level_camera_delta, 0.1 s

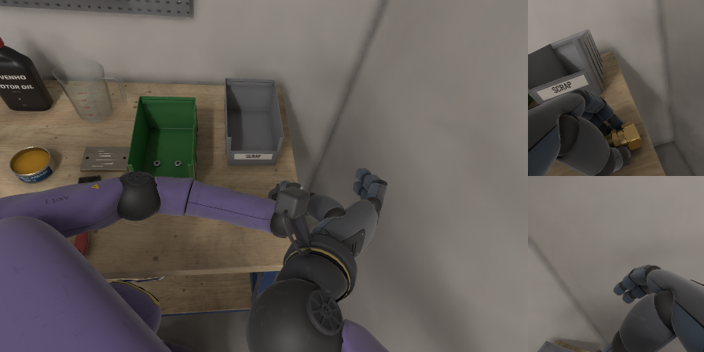R 113 331 226, -19 47 86, 98 5 19, 83, tips 17 -11 104, 26 92 107, 7 92 107. L 153 753 442, 33 93 14, 28 5 -96, 20, tips 17 -31 104, 26 -66 106, 7 -66 106. Camera 1669, 9 81 58, 99 -11 0

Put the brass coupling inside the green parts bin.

R500500500500500500500 L500503499499500500485t502486494i500513497m500507499
